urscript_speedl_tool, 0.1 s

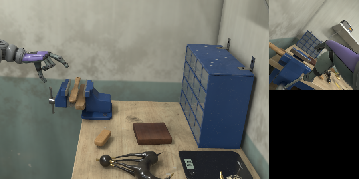R -301 485 1346, 61 79 3, 79 -62 4, 93, tips 15 -10 122, 24 103 119, 6 105 123, -9 32 79, -18 32 71. Camera 1554, 2 37 93, 100 -6 0

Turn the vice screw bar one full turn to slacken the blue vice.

speedl(in_tool([0.012, -0.020, 0.005, -0.09, 0.04, -0.08]), a=5)
rq_move(0)
set_thumb([0.000, 0.000, 0.000])
set_index([0.000, 0.000, 0.000])
set_middle([0.000, 0.000, 0.000])
set_ring([0.000, 0.000, 0.000])
set_little([0.000, 0.000, 0.000])
